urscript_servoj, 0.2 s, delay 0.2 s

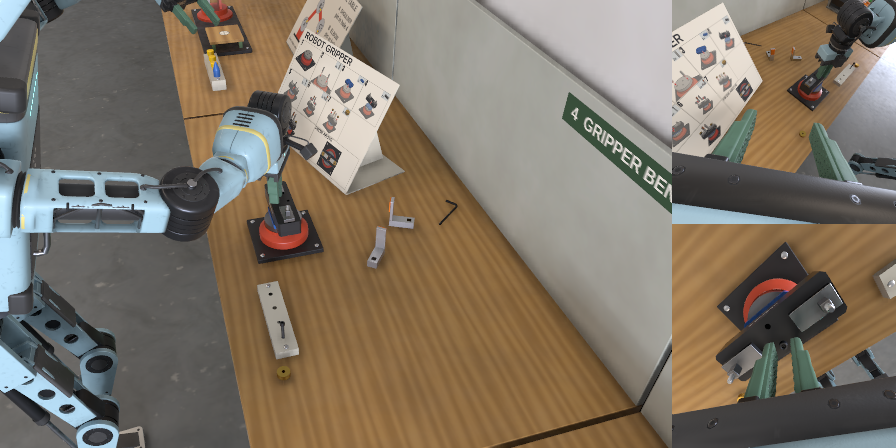R joints 86 4 -73 64 -113 96 82, 541 -4 127, 0 0 -100, -44 -90 0, 16. L joints 60 83 -28 101 -54 67 -45, 466 393 370, 44 -69 -57, -84 -54 0, 60. Torso joints 489. Base. Camera 345 -1103 938, 23 75 -63, 96 -29 1
servoj([1.5060, 0.0639, -1.2685, 1.1164, -1.9766, 1.6700, 1.4375]) # right
rq_move(217) # right
servoj([1.0414, 1.4497, -0.4803, 1.7547, -0.9468, 1.1746, -0.7787]) # left
rq_move(117) # left
set_torso([0.489])
set_base([0.000, 0.000, 0.0000])

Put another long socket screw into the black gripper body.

servoj([1.5733, 0.0699, -1.2542, 1.1415, -1.9188, 1.7271, 1.2670]) # right
